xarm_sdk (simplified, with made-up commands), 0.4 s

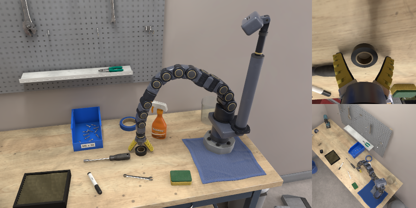R 426 -23 19, -1 1 -100, -97 26 1, 78. Camera 617 1021 972, -21 -82 -53, -97 23 3
arm.set_servo_cartesian([426.1, -23.0, 18.8, 179.4, 0.4, -105.0])
arm.set_gripper_position(751)

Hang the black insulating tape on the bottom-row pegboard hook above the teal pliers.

arm.set_servo_cartesian([426.1, -23.0, 16.8, 179.5, 0.4, -105.0])
arm.set_gripper_position(366)
